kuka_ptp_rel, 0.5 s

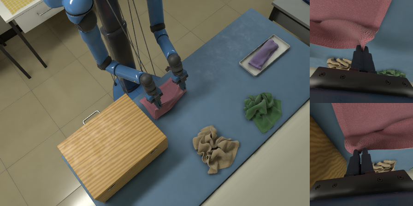R joints -19 -4 110 -7 -82 17, 481 -110 935, 42 1 -91, -2 100 0, 8. L joints -21 -3 108 -7 -81 22, 484 90 930, 42 -2 -91, -1 100 -3, 4. Torso joints 787. Base. Camera 1066 -493 2425, -37 23 -90, 63 77 -7

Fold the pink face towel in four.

R: PTP_REL {A1 -7.86, A2 -13.79, A3 5.79, A4 -5.81, A5 11.17, A6 9.76}
R: GRIP(6.2)
L: PTP_REL {A1 -8.16, A2 -13.73, A3 6.56, A4 -7.35, A5 9.95, A6 9.87}
L: GRIP(0.0)
